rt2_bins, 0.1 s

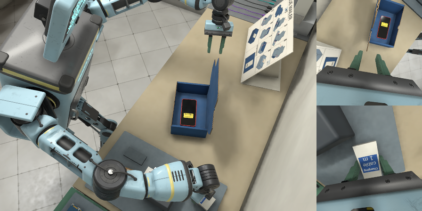R 640 -310 20, 0 0 -100, 53 85 0, 54. L 626 252 239, 2 -37 -93, -100 -5 0, 39. Base. Camera 551 -598 1072, -11 53 -84, 98 18 -2

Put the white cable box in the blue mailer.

0 128 128 148 128 128 128 153 128 128 128 128 128 128 165 128 128 128
